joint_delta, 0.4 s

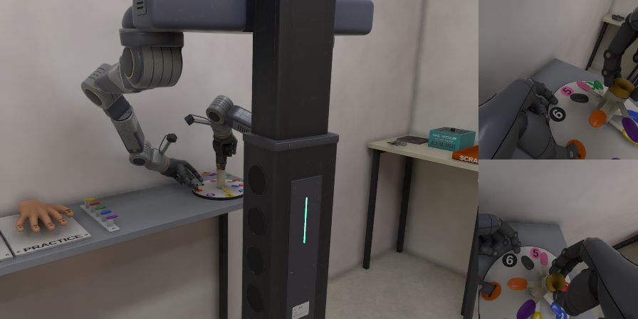R joints 37 19 -69 107 -17 -100 66, 448 -162 815, 0 0 -100, 79 -61 0, 17, tips 4 31 122, 24 61 125, 5 65 125, -10 43 56, -22 42 51. L joints 2 73 -141 45 -145 -36 -67, 501 -101 745, -45 -55 -70, -77 64 -1, 46, tips 17 -5 123, 15 -90 124, 6 -43 74, -10 -40 66, -21 -39 60. Torso joints 557. Base. Camera -789 551 1213, 81 -52 -26, -54 -84 1

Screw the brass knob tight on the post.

R772434397563671694053514t502490500i500509500m500508500r500499502l500499501 L495492495492498506503504t495502500i495498499m500500500r500500500l500500500 B500500500
